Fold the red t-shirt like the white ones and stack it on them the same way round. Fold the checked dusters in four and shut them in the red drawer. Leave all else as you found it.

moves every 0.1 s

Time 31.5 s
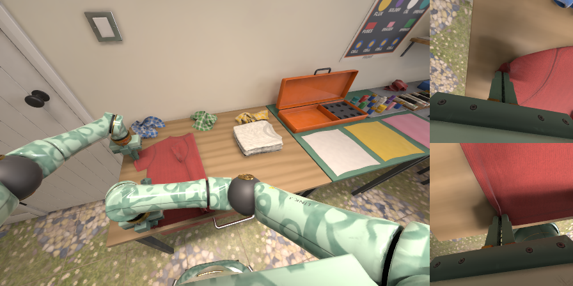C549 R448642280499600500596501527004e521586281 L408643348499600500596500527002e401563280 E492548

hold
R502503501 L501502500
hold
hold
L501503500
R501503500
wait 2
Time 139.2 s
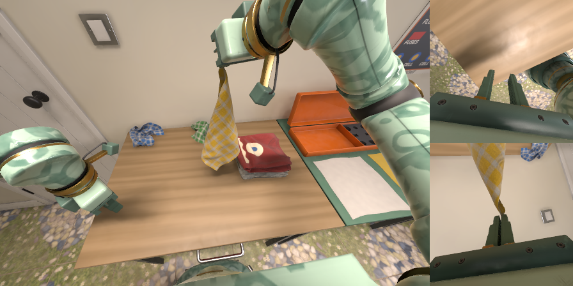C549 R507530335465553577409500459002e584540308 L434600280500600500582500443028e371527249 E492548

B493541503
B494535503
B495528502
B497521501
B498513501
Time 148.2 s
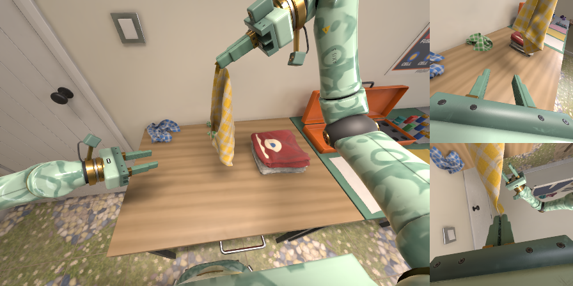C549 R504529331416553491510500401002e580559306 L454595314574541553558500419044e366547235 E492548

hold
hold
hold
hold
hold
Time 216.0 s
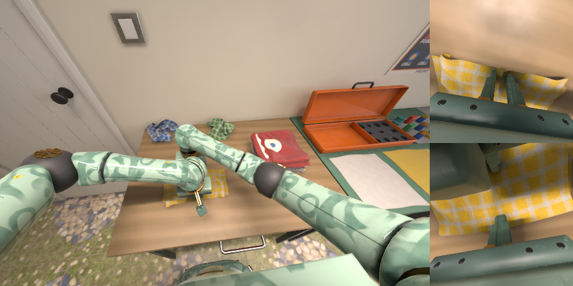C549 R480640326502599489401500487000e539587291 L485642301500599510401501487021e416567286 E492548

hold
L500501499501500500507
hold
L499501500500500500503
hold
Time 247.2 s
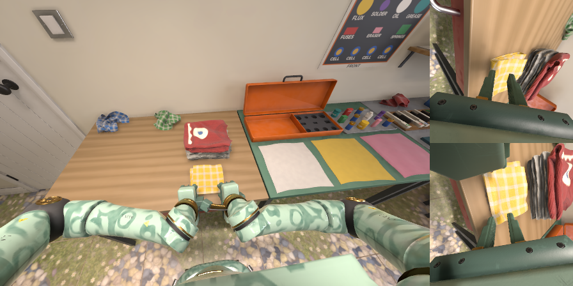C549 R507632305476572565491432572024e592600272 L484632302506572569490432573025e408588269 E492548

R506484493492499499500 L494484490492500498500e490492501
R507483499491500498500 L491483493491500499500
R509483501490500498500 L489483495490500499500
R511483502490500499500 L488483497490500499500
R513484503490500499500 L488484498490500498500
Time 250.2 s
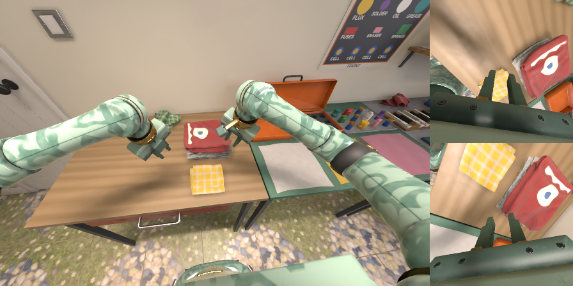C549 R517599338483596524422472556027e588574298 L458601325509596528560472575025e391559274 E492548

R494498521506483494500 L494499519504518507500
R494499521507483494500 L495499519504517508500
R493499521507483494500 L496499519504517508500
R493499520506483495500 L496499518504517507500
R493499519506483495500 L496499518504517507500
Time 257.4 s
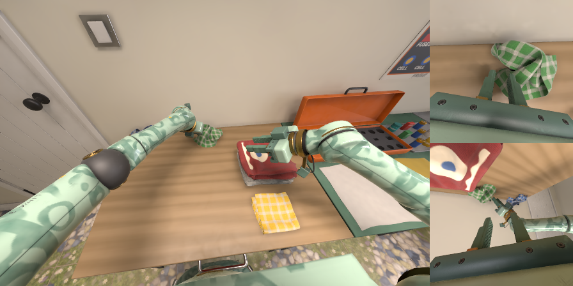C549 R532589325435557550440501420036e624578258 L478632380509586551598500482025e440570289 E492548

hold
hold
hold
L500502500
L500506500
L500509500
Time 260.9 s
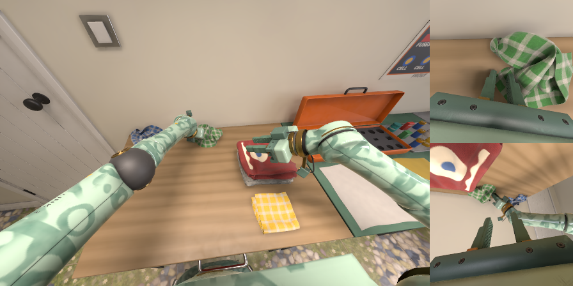C549 R532589325435557550439500420036e624579258 L478642382509585551598500482021e457568289 E492548

hold
hold
hold
L499502499500500500496
hold
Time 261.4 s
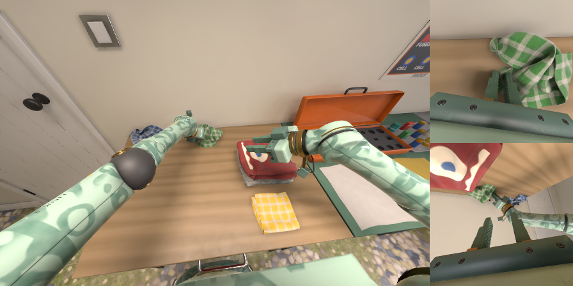C549 R532589325435557550439500420036e624579258 L478642382510585551598500482012e457568289 E492548

hold
hold
L499502499499500500497
L499502499499500500497
hold
L499503498
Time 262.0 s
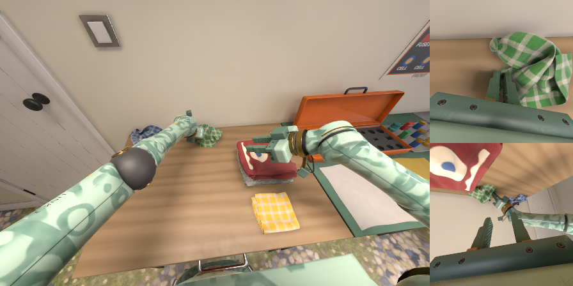C549 R532589325435557550439500420036e624579258 L478642382510586551598499482008e457568289 E492548

L499503499500500501497
hold
L499502499499500500505
hold
L499502499499500500495
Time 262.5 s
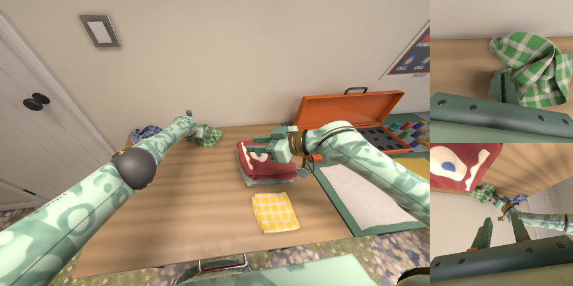C549 R532589325435557550439500420036e624579258 L478642382510586551598500482005e457568289 E492548

hold
hold
hold
L499503499
hold
L499502499
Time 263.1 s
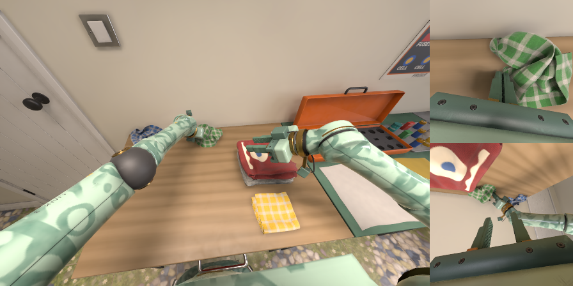C549 R532588325435557550439500420036e624579258 L478641382510586550598500482002e457568289 E492548

hold
hold
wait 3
L499494500e475509501
L499488499501500500500e460513501
L498480497502500500500
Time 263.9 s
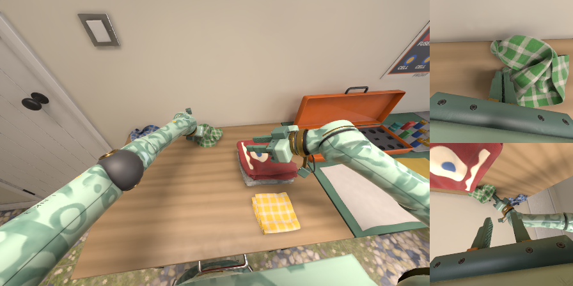C549 R532588325435557550440500420036e624579258 L478638381509585551598500482002e449570289 E492548

L499472495
L499468495502500500500
L499467496
L499468496501500499500
L500467496501500499500
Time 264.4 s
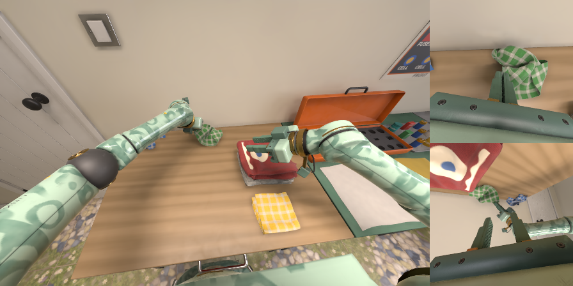C549 R532588325435557550440500420036e624579258 L478622379510584554598500482002e434570289 E492548

L499467495502500500500
L499467495502500500500
L499468495502500500500
L499467495502500499500
L499468494503500499500
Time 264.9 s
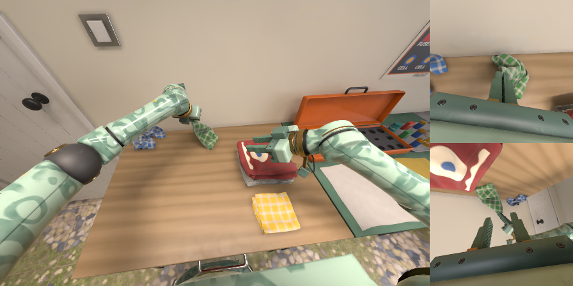C549 R532588325435557550440500420036e624579258 L477605377511581557598500482002e426565289 E492548

L499468494503501500500
L499468493503501500500
L499468493502501499500
L498469492502501499500
L498469492503501500500
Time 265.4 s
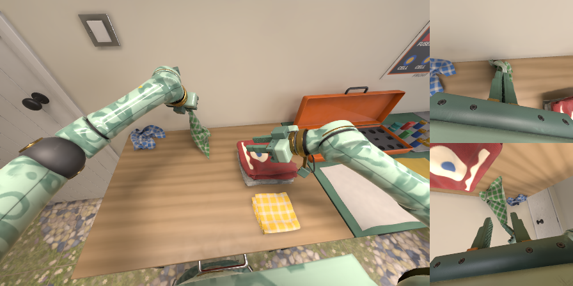C549 R532588325435557550440500420036e624579258 L477589373512578561598500480002e420561289 E492548

L498469491503501500500
L498468491503500499500
L498469490502500499500
L498469490502501500500
L498469489503501500500
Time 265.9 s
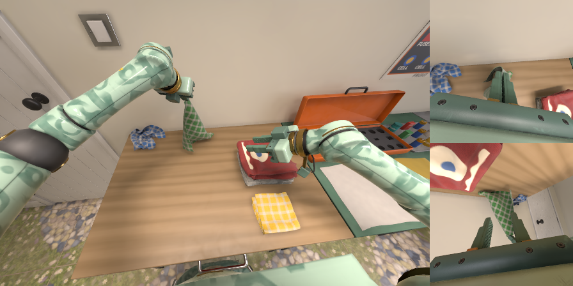C549 R532588325435557550440500420036e624579258 L476573368514575565598500479002e415555289 E492548

L498470489503501499500
L497470488503502499500
L497470487503502500500
L497471486503502500500
L497471485503502499500
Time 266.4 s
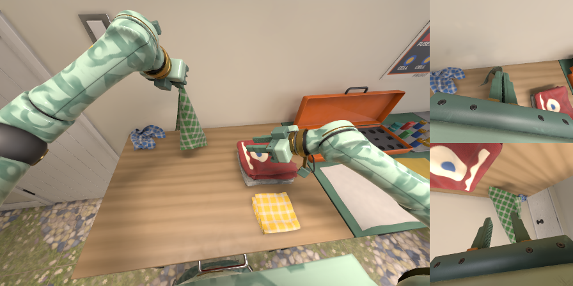C549 R532588325435557550440500420036e624579258 L474557362517571569597500476002e410548288 E492548

L496472484503502499500
L496473483503502499500
L496474482503502499500
L497474481502502499500
L496475479503502500500
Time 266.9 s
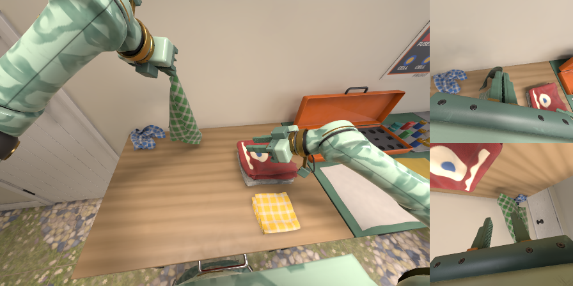C549 R532588325435557550440500420036e624579258 L472543353520566572596500473002e404542286 E492548

L496477477503503500500
L496481476503503499500
L496482474502503499500
L497485472501504500500
L497487470501504500500
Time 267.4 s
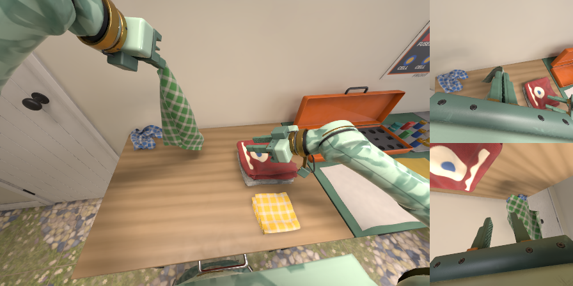C549 R532588325435557550440500420036e624579258 L470534339525563574594501467002e397536281 E492548

L497489469501504499500
L498491470501504499500
L498494475
L499496481500502500500
L500498490
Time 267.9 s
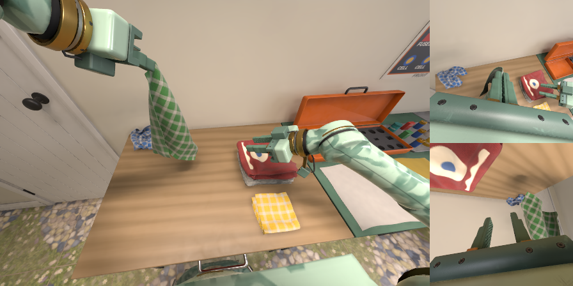C549 R532588325435557550440500420036e624579258 L469530327529561573593500463002e390532276 E492548

L500499496
hold
hold
hold
B499503500
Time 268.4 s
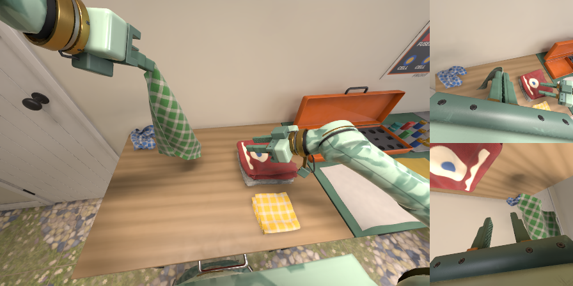C549 R532588325435557550439500420036e624579258 L468530326529562573593500463002e390532276 E492548

B495511500
B489522501
B485531502
B483536502
B483535501
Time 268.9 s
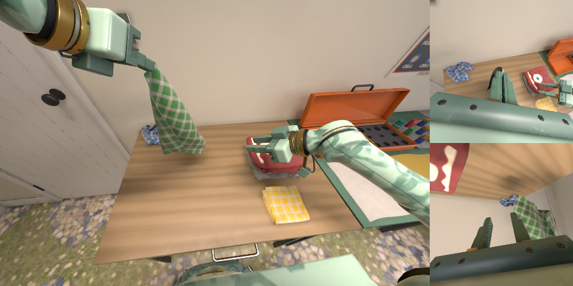C549 R532588325435557550440500420036e626579259 L469530326529561573593500463002e392532277 E492548

B485530501
B490521501
hold
hold
hold
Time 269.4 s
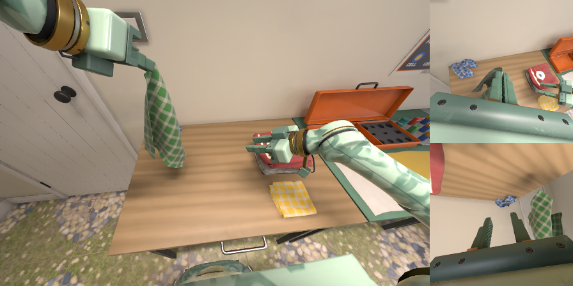C549 R532588325435557550439500420036e623579258 L468530326529562573593500463002e390532276 E492548

hold
hold
hold
hold
hold
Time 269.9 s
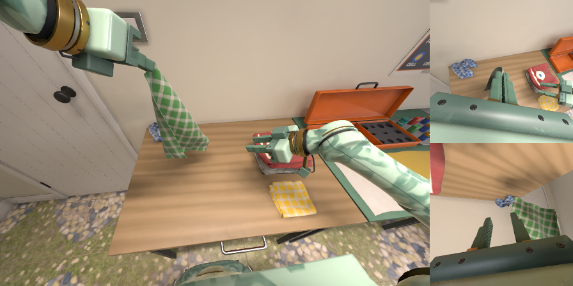C549 R532588325435557550439500420036e624579258 L468530326529562573593500463002e390532276 E492548

hold
hold
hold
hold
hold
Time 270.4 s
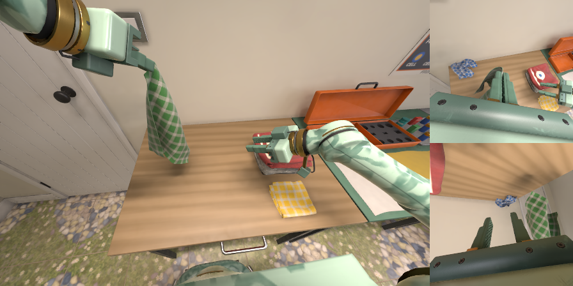C549 R532588325435557550439500420036e624579258 L469530326529562573593500463002e390532276 E492548

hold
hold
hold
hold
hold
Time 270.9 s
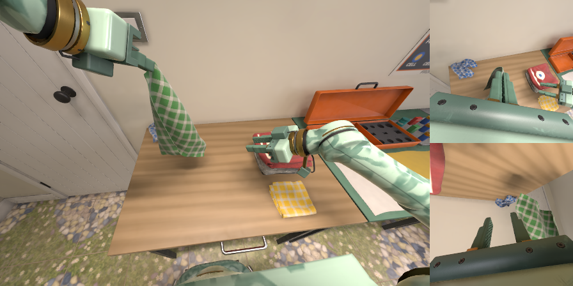C549 R532588325435557550439500420036e624579258 L469530326529562573593500463002e390532276 E492548

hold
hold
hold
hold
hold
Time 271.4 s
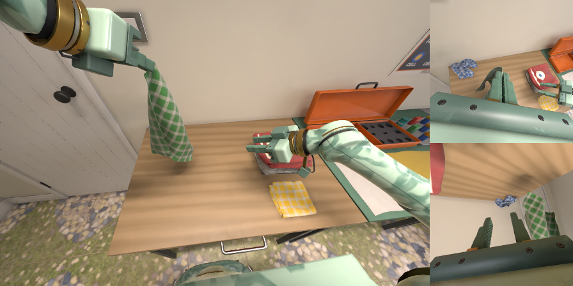C549 R532588325435557550439500420036e624579258 L469530326529562573593500463002e390532276 E492548

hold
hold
R495500498501499502500
R489500496503499505500
R482500493505498508500
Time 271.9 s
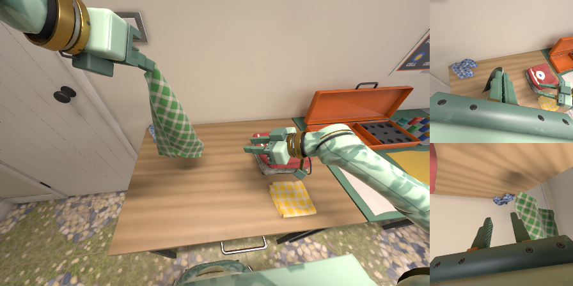C549 R529588324432553550440500420036e623581257 L469530326529562573593500463002e390532276 E492548

R477499491507498510500
R476499490507498511500
R476499490507498511500
R476499490508498511500e488518487
R476499490508498512500e491513490
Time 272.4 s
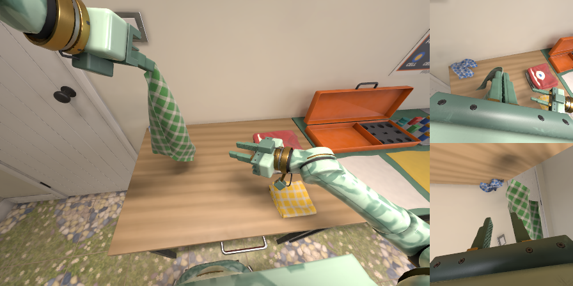C549 R516588319422532553444500417036e615593251 L469530326529562573593500463002e390532276 E492548

R476499490507497512500e491511491
R476499490507497511497e489512492
R476499490507497511500e489511494
R477500489507498511500e489511496
R481500491506498509500
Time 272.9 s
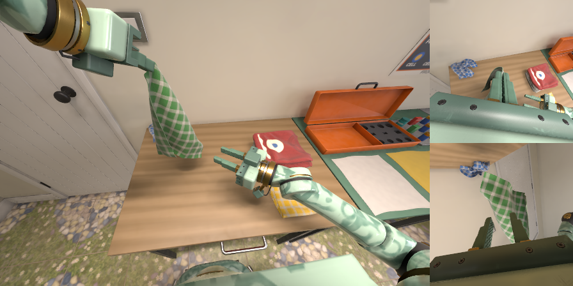C549 R504588314415509552448500415033e610599247 L469530326529562573593500463002e390532276 E492548

R486499493504498507500
R493499496502499504500
hold
hold
hold
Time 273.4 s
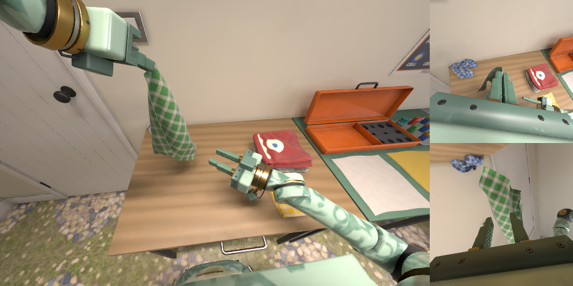C549 R501588313414503551449500414033e607601246 L469530326529562573593500463002e390532276 E492548

hold
hold
hold
hold
hold
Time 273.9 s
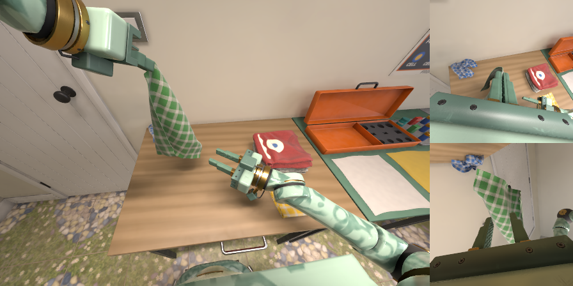C549 R501588313414504551449500414033e607601246 L469530326529562573593500463002e390532276 E492548

hold
hold
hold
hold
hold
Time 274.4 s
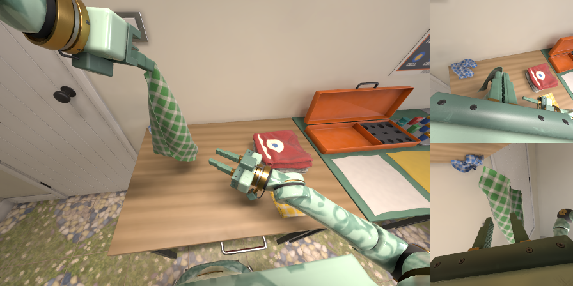C549 R501588313414504551449500414033e607601246 L469530326529562573593500463002e390532276 E492548

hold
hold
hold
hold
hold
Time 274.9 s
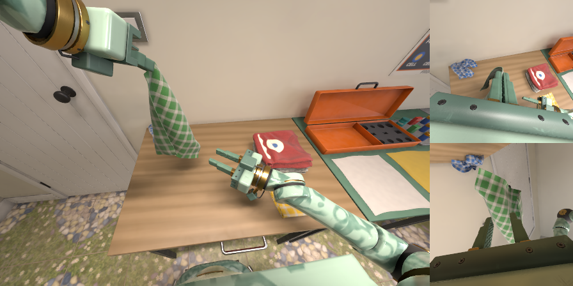C549 R501588313414504551449500414033e607601246 L469530326529562573593500463002e390532276 E492548

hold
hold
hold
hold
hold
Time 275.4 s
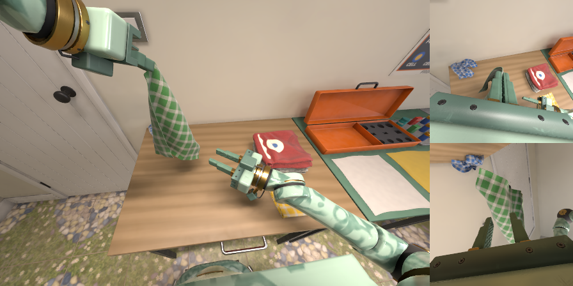C549 R501588313414504551449500414033e607601246 L469530326529562573593500463002e390532276 E492548

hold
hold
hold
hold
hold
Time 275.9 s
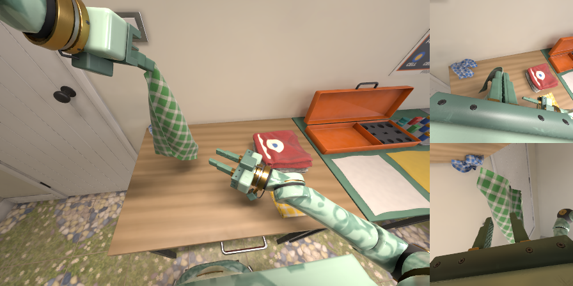C549 R501588313414504551449500414033e607601246 L469530326529562573593500463002e390532276 E492548

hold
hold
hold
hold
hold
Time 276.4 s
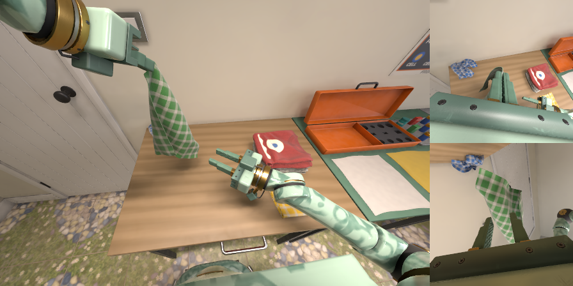C549 R501588313414504551449500414033e607601246 L469530326529562573593500463002e390532276 E492548

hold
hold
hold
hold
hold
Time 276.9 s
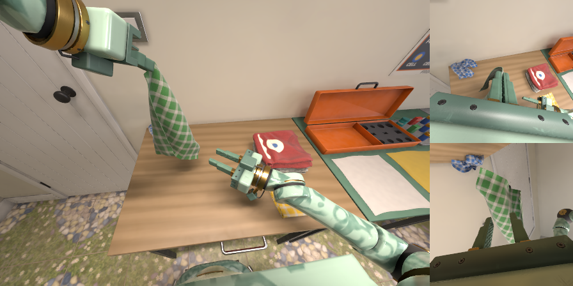C549 R501588313414504551449500414033e607601246 L469530326529562573593500463002e390532276 E492548

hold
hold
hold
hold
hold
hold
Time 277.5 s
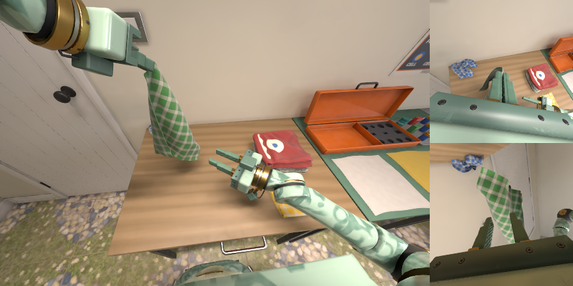C549 R501588313414504551449500414033e607601246 L469530326529562573593500463002e390532276 E492548

R497498500500497499500
R494497501499495498500e508487524
R490495502499492496500e510479536
R487495501498490495497e510473544
R485495500498489495500e508468547
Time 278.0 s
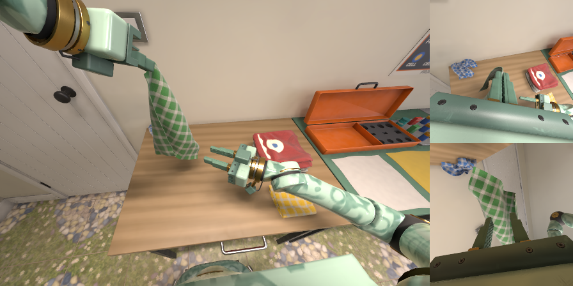C549 R496586314409509540460500408030e611594260 L469530326529562573593500463002e390532276 E492548

R485496500498488494500e505465547
R484497500498488494500e501462546
R484498499498489494500e497461544
R483499499498491495500e492466538
R481499499499492495500e488473532
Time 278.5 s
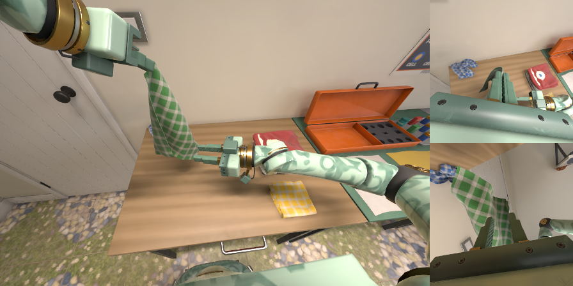C549 R487585314404519523477500403030e610577281 L469530326529562573593500463002e390532276 E492548

R479499499499493495497e484477529
R480500499499494496500e483479526
R484500499500496497500e486484520
R489500498500497498500
R495500499
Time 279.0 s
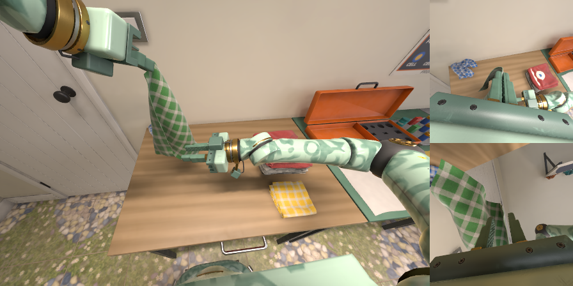C549 R479585314404524515485500401027e603567293 L469530326529562573593500463002e390532276 E492548

hold
R500499499
hold
hold
R497500500
R495501500
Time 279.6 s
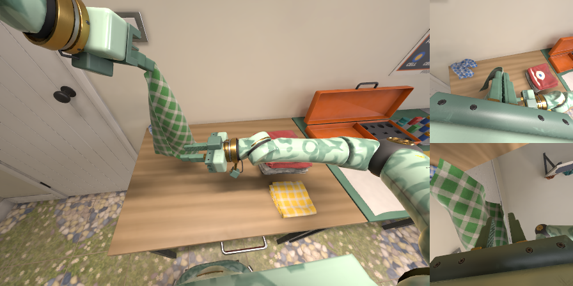C549 R478585314404524514485500401027e602567294 L469530326529562573593500463002e390532276 E492548

R492502500e492500505
R489503500500500499497
R488502501
R488502501500500500500
R489502501
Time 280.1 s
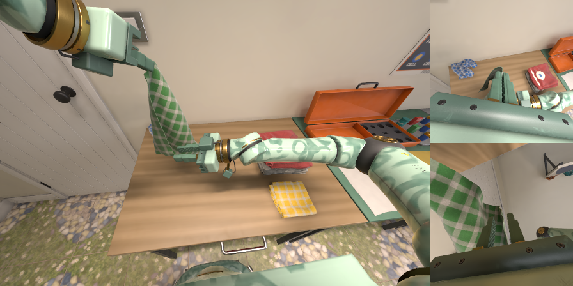C549 R472587314404524514485500401024e597568296 L469530326529562573593500463002e390532276 E492548

R488503501
R488503501
R488502500
R491501500
R494501500
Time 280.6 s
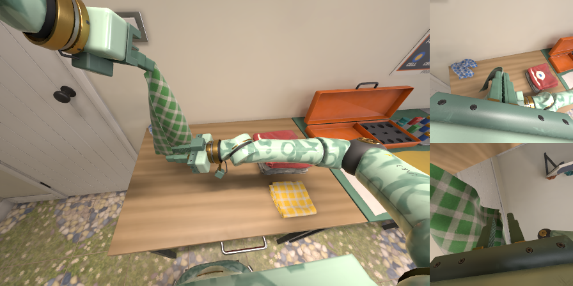C549 R467588315404524514485500401024e591571298 L469530326529562573593500463002e390532276 E492548

R497501500
hold
hold
hold
R500499500500500500490
hold
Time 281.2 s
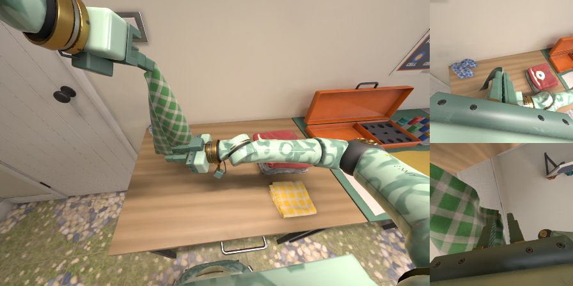C549 R466588315404524514485500401014e590572298 L469530326529562573593500463002e390532276 E492548

hold
R500500499
R500500499500500500495
hold
hold
hold
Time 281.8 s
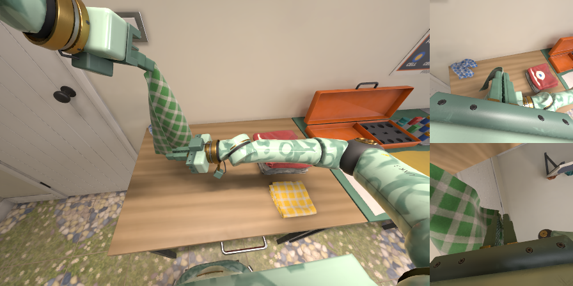C549 R466588315404524514485500401008e590572298 L469530326529562573593500463002e390532276 E492548

R500499499500500500492
hold
hold
hold
hold
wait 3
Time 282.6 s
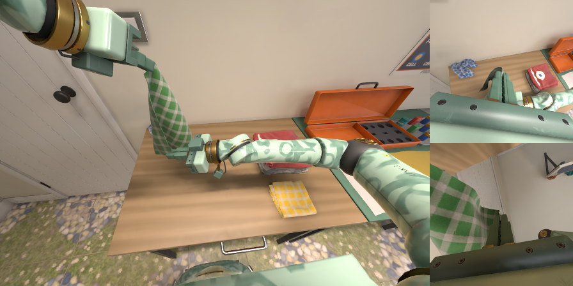C549 R466588315404524514485500401002e590572298 L469530326529562573593500463002e390532276 E492548

R506499501500501499500 L498501498500501500500
R511497502500501497500 L495502497499502501500
R518495502500502495500 L492504495498504501500
R522493503499503493500 L491506493497505501500
R524492503499503492500 L490508492497505501500
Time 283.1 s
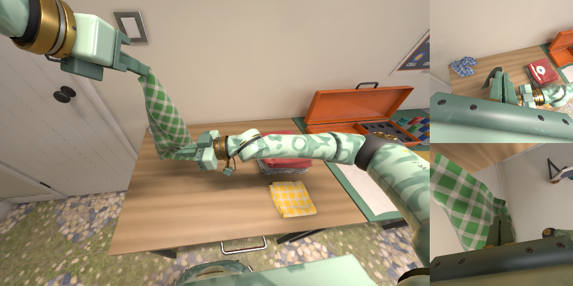C549 R474586316407532518481500402002e596567298 L465532324533564569590500457002e387534273 E492548

R524492503499503491500 L490509492497505502500
R524492502498503491500 L491511492496506502500
R524491501498504490500 L492512492496506502500
R523490500497504488500 L492513491495506503500
R523490500497504487500 L492515490494506504500
